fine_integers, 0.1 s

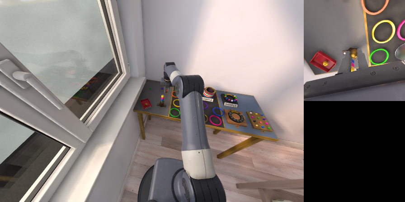R 665 186 136, 0 -1 -100, 8 -100 1, 17. Camera 18 171 733, 64 14 -75, 22 -98 0
66529,18592,13595,31266,1215,14,1737

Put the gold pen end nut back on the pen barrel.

64044,19743,17398,31216,1760,-133,1247
